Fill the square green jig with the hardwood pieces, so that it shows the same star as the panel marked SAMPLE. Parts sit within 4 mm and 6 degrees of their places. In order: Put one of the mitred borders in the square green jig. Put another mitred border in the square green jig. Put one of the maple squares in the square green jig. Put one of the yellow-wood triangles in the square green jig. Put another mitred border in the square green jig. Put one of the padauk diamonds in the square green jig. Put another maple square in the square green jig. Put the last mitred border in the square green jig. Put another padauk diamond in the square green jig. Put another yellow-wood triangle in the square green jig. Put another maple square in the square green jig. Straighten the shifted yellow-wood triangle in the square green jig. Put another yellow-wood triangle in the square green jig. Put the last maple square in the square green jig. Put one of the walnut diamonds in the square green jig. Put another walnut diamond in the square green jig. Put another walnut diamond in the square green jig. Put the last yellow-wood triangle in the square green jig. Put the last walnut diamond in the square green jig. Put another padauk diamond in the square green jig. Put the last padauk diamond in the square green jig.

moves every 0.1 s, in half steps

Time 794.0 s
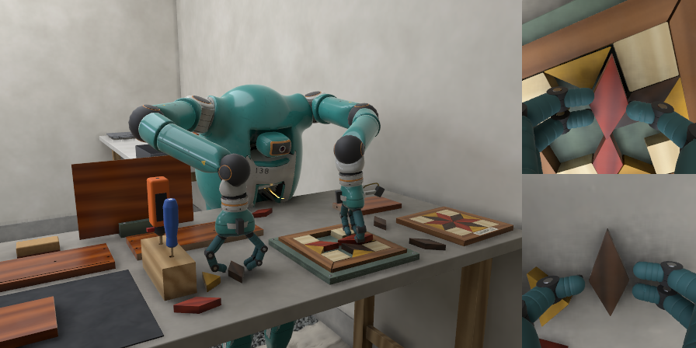C512 R485608479500600500594500535044t500469630i512530631m488529631e427527521 L560601513512599502509501400029t500525630i512479631m488479631e577531582

L504510500499500502500
L510510499498498515500
L517508499496496526500
L514506499497496520500
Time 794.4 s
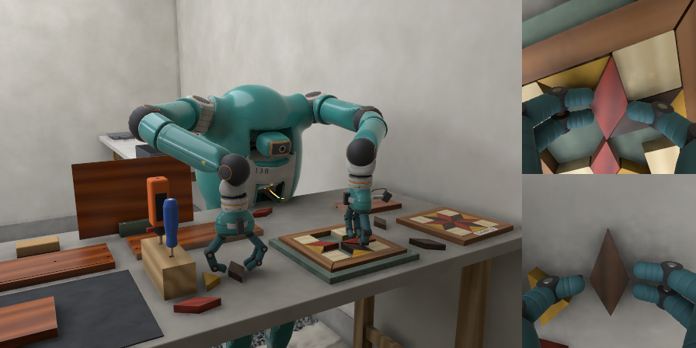C512 R485608479500600500594500535044t500469630i512530631m488529631e427527521 L562603513500600500511500401029t500525630i512479631m488479631e581533584

L504502500
L500500500499500502500
hold
hold
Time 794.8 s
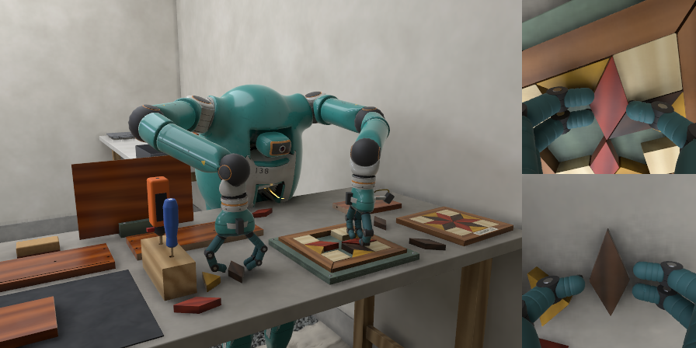C512 R485608479500600500594500535044t500469630i512530631m488529631e427527521 L562603513498600500511500401029t500525630i512479631m488479631e582534584

Rt500505500i500496500m500496500 L500500500t500489495i500509496m500509496
Rt500506500i500495500m500495500 L498498499t500496499i500503499m500503499
Ri500495500m500495500 Lt500501500i500499500m500499500
Rt500503500i500495500m500495500 L500496500t500502500i500498500m500498500
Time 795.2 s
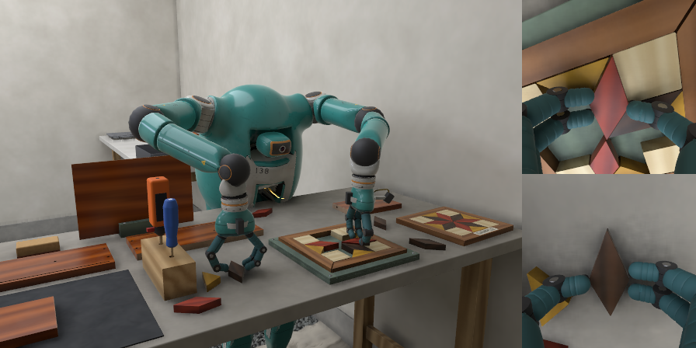C512 R485608479500600500594500535034t500474630i512525631m488525631e427527521 L562603513498600500511500401030t500525630i512478631m488478631e582534584

Rt500502500i500495500m500495500 L500494500t500504500i500496500m500496500
Rt500502500i500495500m500495500 L500492500t500507500i500492500m500492500
Rt500503500i500495500m500495500 L500486500
Rt500499499i500500499m500499499 L502478504500502500500t500503499m500495499
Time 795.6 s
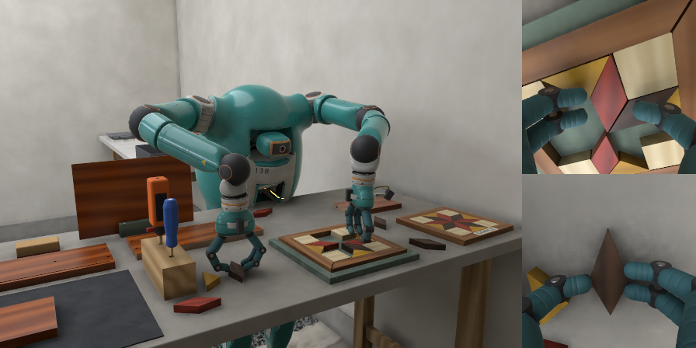C512 R485608479500600500594500535029t500475630i512522631m488522632e427527521 L562600513498600500511500401043t500531630i512471631m488471631e583533584

Rt500504498i500496498m500496498 L509478515500514500500
Rt500509495i500492496m500492496 L517482529500526500500
Rt500513494i500490496m500489495 L523488542500536500500
R500498500 L527490552500546500500
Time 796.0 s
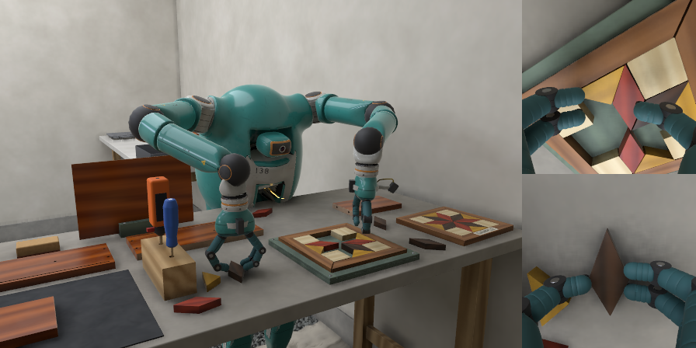C512 R485608479500600500594500535029t500475630i512521630m488521631e427527521 L566597520499600500489500401044t500532629i512470631m488470631e591530589

R500488500t500514494i500488496m500488495 L532492559500554500500
R503474499500502500500t500514493 L536492564500558500500
R513464506498506499500i500489495 L535494569498560499500
R528458512498514499500 L535498569498560499500
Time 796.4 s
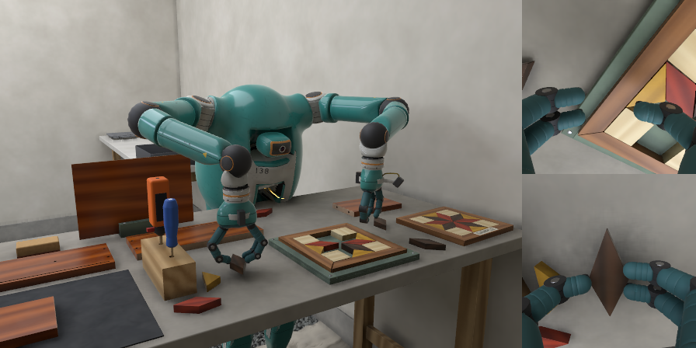C512 R486603480500600500594500533029t500475630i512521631m488521631e427525521 L573596533499600500452500413044t500532629i512470631m488470631e605527600

R553466521496528500500e529478495 L537502570500560500500
R577478531496540500500 L537506570500562500500
R591482535494546499500 L536510567500562500500
R596484538493548500500 L535514566500560500500
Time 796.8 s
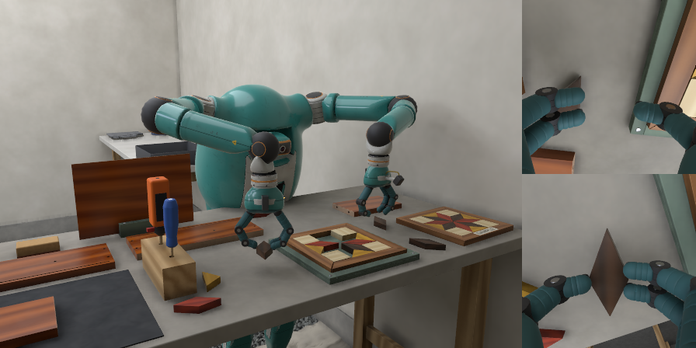C512 R504597487500600495600500502029t500475630i512521631m488521631e436522519 L582597550500600500414500449044t500532629i512470631m488470631e616526613

R598488539493550500500 L532514562500554500500
R598494539493550500500e587496500 L529514556500548500500
R598500539493550500500e595498507 L524510545500542500500
R594506539492548502500e596506512 L520508536501532498500
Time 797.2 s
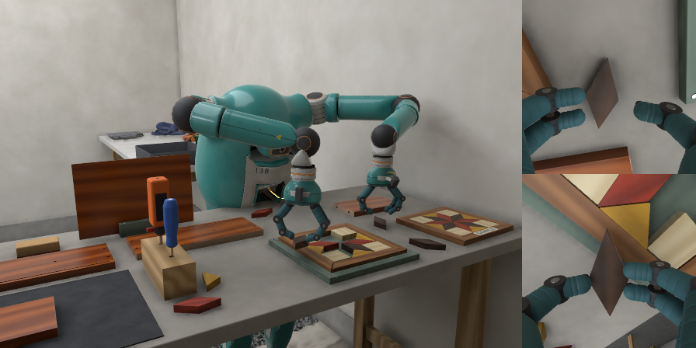C512 R525596495496599491594501465029t500475630i512521631m488521631e455522519 L588600562500600500402500482044t500532629i512470631m488470631e622526625

R581508533493542503500e588508517 L512504519501518498500
R569510529494536501500
R557504521496528500500
R542504516497522501500
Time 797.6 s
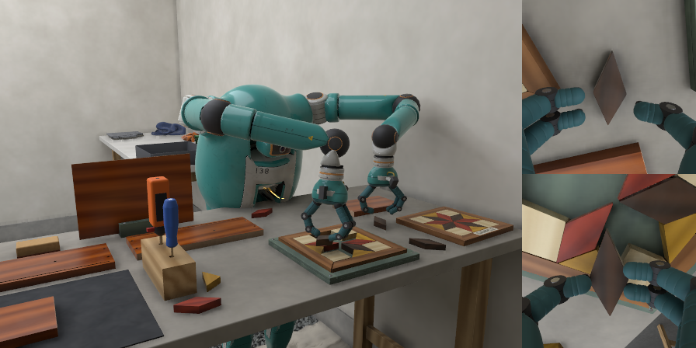C512 R539597501491599489582501442029t500475630i512521631m488521631e472524523 L589600563500600500401500487044t500531629i512470631m488470631e623526627

R523504509
hold
R500500500
R500500500500500500500
hold
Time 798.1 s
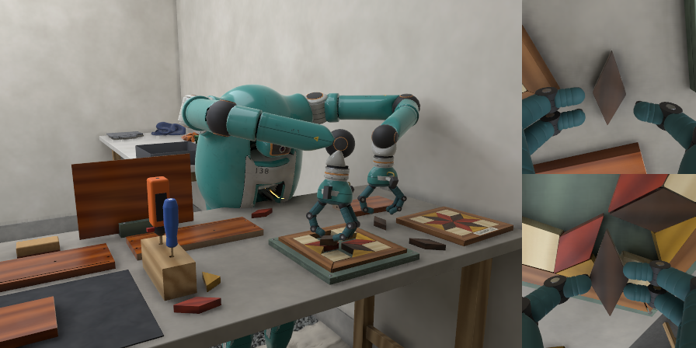C512 R541598502491599489580501440029t500475630i512521631m488521631e476525525 L588600563500600500401500487044t500531629i512470631m488470631e623526627

R501502503 L500502500
R503508507502504501500 L500516500
R505516508506506501500 L500530500
R506516506 L500532500
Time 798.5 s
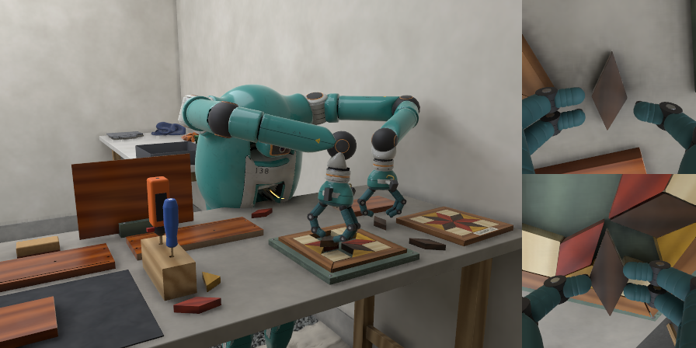C512 R542599503490599490579502438029t500475630i512521631m488521631e477526525 L588603563500600500401500487044t500531629i512470631m488470631e623528627

R503512502 L498524499
R507508507 L497512501
R510506514 L500504500
R507506511
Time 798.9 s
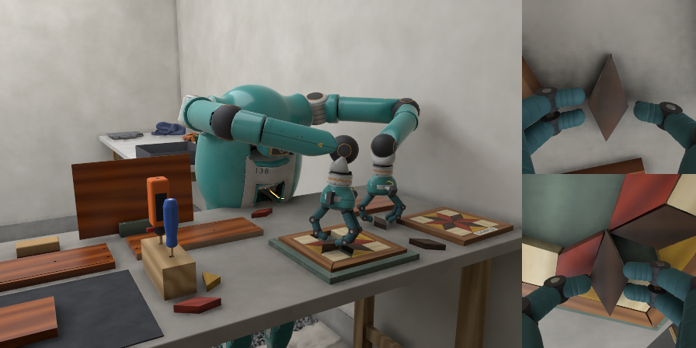C512 R543602504490599492578503438029t500475630i512521631m488521631e479528526 L588607563500600500401500487044t500531629i512470631m488470631e623529626

R502508504
R500512500
R497516498503500499500
R491516492512498491500 L500500500
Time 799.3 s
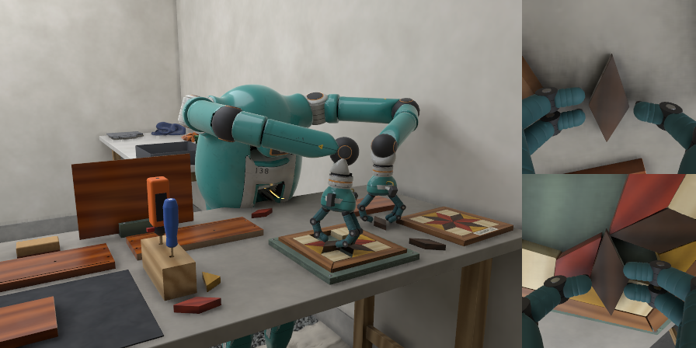C512 R544603505490599492578503438029t500475630i512521631m488522631e479529526 L588607563500600500401500487044t500531629i512470631m488470631e623529626

R486508484522498483500
R487504487516498486500
hold
R500500500
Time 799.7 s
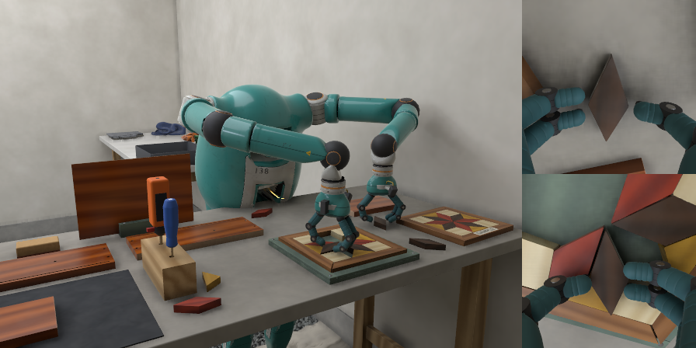C512 R542604503499600503580503440029t500475630i512521631m488522631e473531524 L588607563500600500401500487044t500531629i512470631m488470631e623529626

hold
Rt500511495i500491496m500491496 Lt500494500i500505499m500504500
Rt500504499i500497499m500497499 Lt500493500m500505500
Rt500499500i500501500m500501500 Li500505499m500505500
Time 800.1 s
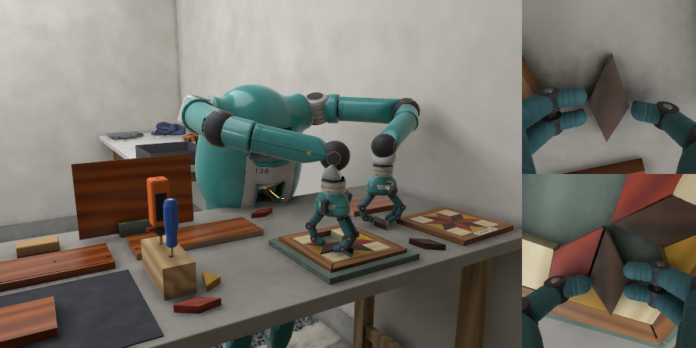C512 R542604503498600503580503439029t500475630i512521631m488521631e473531524 L588607563500600500401500487037t500527629i512473631m488473630e623529626

R500498500t500498500i500502500m500502500 Li500505500m500505500
Rt500496500i500504500m500504500 Lt500498500i500505500m500505500
R500494500t500492500i500509500m500509500 Lm500505500
R500492500t500494500i500509500 Lt500498500i500505500m500505500
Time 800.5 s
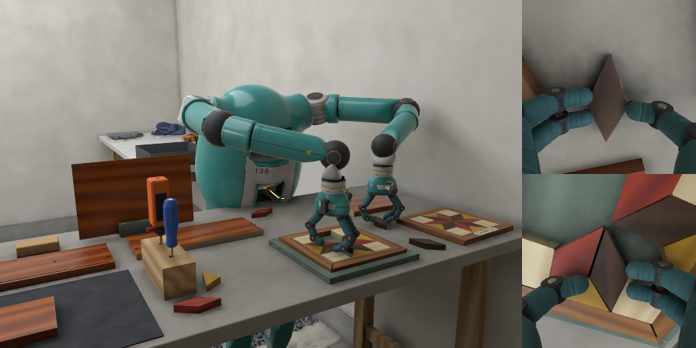C512 R542604503498600503580503439037t500471630i512525631m488525632e473531524 L588607563500600500401500487030t500525629i512477631m488478631e623529626

R500484500m500506499 Lt500500499i500502499m500502499
R497476498500504500500i500503499 Lt500494497i500505497m500505497
R486478492500516500500e489480495 Lt500489494i500509495m500509495
R473484483502530501500 Lt500488494i500509496
